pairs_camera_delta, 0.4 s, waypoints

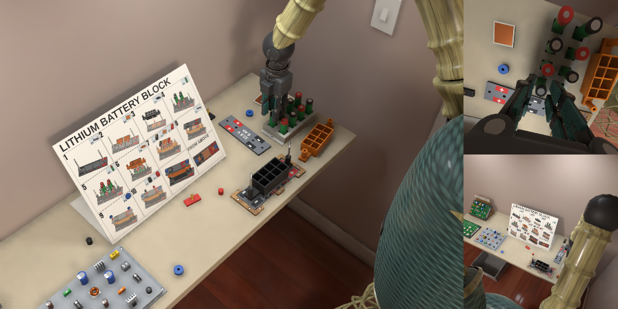R 125 -133 1498, 1 67 74, 72 52 -47, 28. Camera 1964, 0 -67 -75

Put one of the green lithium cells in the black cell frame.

position x=+0 y=-1 z=-1 grip=-20
